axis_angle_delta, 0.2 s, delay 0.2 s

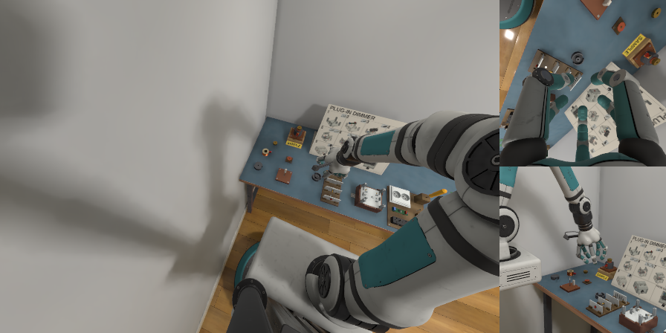R 499 69 1064, 34 5 -94, 92 -21 32, 54, tips 0 -36 147, 33 -11 147, 20 28 147, -21 28 147, -33 -11 147. Base. Camera 0 216 1739, 44 21 -87, 43 -90 0

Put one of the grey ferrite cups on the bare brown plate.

position: 4.1 0.7 -7.9; rotation: -0.19 0.92 -0.35 12.2; gripper: 5.4; thumb: 0.0 0.0 0.0; index: 0.0 0.0 0.0; middle: 0.0 0.0 0.0; ring: 0.0 0.0 0.0; little: 0.0 0.0 0.0
base: 0.0 0.0 0.0
